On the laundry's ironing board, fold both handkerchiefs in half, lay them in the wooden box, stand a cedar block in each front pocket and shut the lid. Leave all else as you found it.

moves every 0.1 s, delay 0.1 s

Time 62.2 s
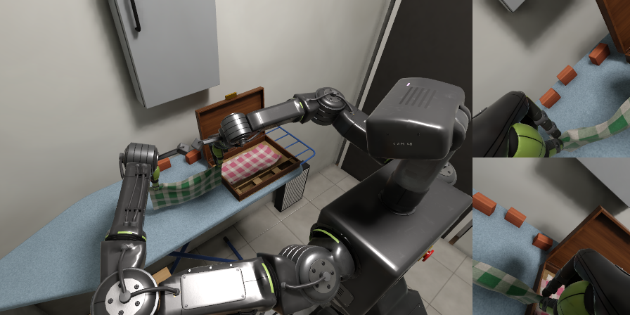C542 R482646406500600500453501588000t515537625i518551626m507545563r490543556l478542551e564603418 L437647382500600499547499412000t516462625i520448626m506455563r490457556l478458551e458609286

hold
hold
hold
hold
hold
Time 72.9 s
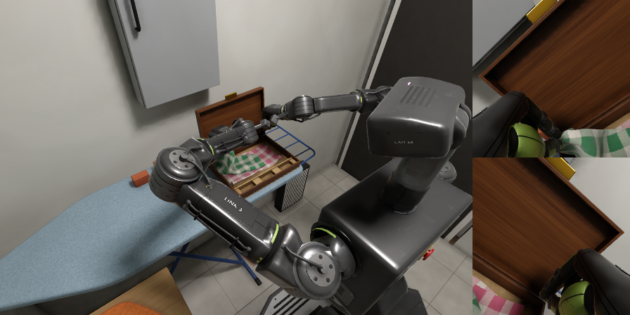C542 R529659463488598517443479579000t509546621i521547624m507543569r490541561l479540555e626620449 L488660432488598516557520421000t515461625i520448626m506455563r490457556l478458551e468597341

R518533475491500493500i500502501 L518534475491500493500e497508501
R517530477492500494500t502499501 L517531478492500494500
R515526481493500495500 L514526481493500495500
R511521486495500496500 L511521485495500496500
R507513490497500497500 L507514491497500498500
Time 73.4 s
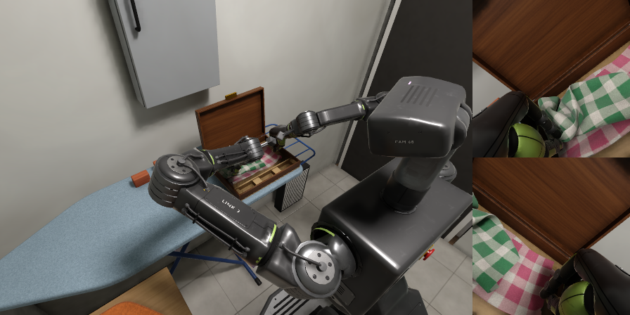C542 R538675451498600502441497581000t509546621i521547625m507543569r490541561l479540555e628624449 L496676420498600502558502419000t515461625i520448626m506455563r490457556l478458551e466602342

R504507494 L504507495
Rt503501500i500496499
R500501499t504508498i501490496m500501499r500501499 L501501499500500499500
Rt505513496i501485493m500501498r500501498l500501498 L500501499
Ri499489494m500500497r500501497 L500501499500500500500
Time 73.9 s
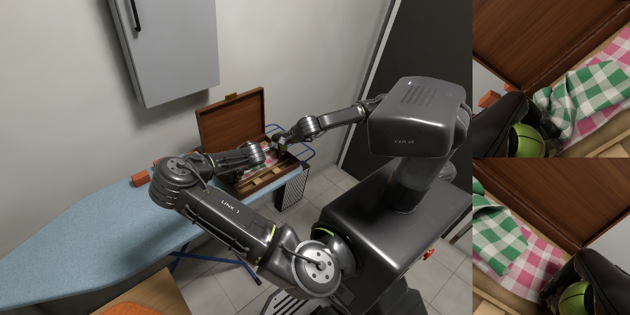C542 R539678450500600501441500581000t511549621i523542623m507544568r490541561l479540555e628625449 L498678418500600500558500419000t515461625i520448626m506455563r490457556l478458551e466603342

Rm500500497l500501498
Rt507509497i503491495m500500497r500501497l500501498
Rl500501498
R500500499i502493497m500500498 L500500499
R499495500499500500500t507501500i500501500m500500501r500499501l501499501 L498496500501501499500
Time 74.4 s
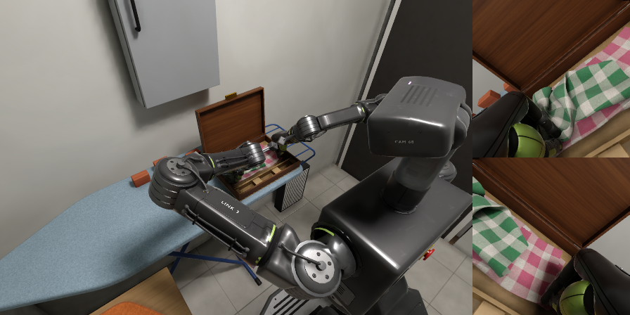C542 R539678450500600501441500581000t508550620i519540621m507545565r490543557l478542551e628625449 L498678418500600500558500419000t515461625i520448626m506455563r490457556l478458551e466603342

R496490500t507487503i498516503m500501504r500497504l501498505 L495492501502501497500
R490484500500501500500t506477504i497524504m500499505r500498508l500499505 L491486503504502494500
R483482500501502500500t506477504i497525504m500499508r500499507l500499504 L488483505506503493500
R472486499502504501500i497522504 L486484506506504493500e493498479
R464492498503506502500t503492501m500499504r500500502l500500502 L484487506505504492500
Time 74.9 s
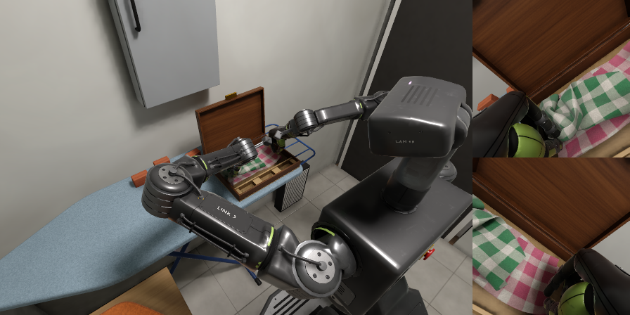C542 R533671450500600500443500582008t513530624i516562625m507544572r490540564l478540557e620621449 L494672420508599506555500417000t515461625i520448626m506455563r490457556l478458551e462602334

R460497497504507502500m500500501l500500502 L484490507505504493500
R461500497504507502500r500500501 L486492506504503494500
R469501497503506502500 L490494505503502495500
R480501498502504502500 L494496503503501496500
R490500499l501499501 L498498501
